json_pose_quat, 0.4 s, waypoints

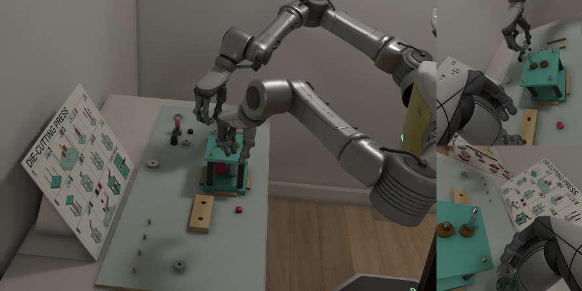R 686 -75 158, 0 1 -100, 65 76 1, 21, tips 15 31 134, 25 69 135, 7 69 135, -11 47 60. L 593 235 232, 0 0 -100, -65 76 0, 29, tips 15 -28 134, 25 -74 135, 7 -73 135, -11 -43 71. Base. Camera 562 1414 958, 6 -86 -51, -99 -10 5
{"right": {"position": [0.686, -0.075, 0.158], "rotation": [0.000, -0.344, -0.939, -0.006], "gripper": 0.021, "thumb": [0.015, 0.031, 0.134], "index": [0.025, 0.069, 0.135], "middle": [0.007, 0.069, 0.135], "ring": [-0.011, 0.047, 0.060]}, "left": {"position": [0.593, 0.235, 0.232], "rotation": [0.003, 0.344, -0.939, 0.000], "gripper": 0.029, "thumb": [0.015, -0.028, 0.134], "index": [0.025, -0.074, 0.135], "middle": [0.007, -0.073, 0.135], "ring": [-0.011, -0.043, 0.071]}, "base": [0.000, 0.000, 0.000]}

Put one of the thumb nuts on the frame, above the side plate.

{"right": {"position": [0.669, -0.043, 0.162], "rotation": [0.000, -0.340, -0.941, -0.004], "gripper": 0.006, "thumb": [0.016, 0.044, 0.131], "index": [0.024, 0.063, 0.133], "middle": [0.007, 0.065, 0.133], "ring": [-0.011, 0.046, 0.060]}, "left": {"position": [0.593, 0.236, 0.232], "gripper": 0.030, "index": [0.026, -0.074, 0.135], "ring": [-0.011, -0.043, 0.072]}}
